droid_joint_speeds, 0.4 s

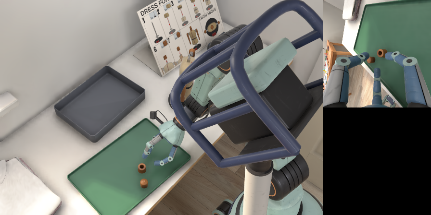R joints 11 23 135 83 52 17, 347 121 69, 18 74 -64, -17 -62 -76, 44, tips 0 -30 147, 26 15 147, -26 15 147. Torso joints 204. Base. Camera -140 618 1218, 41 -46 -78, -74 -68 1

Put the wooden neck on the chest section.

[0.00, 0.00, 0.00, 0.00, 0.00, 0.00, 0.65, 0.000, -0.025, 0.000, 0.000, 0.000, 0.000, 0.000, 0.000, 0.000, 0.000, 0.000, 0.000, 0.000]
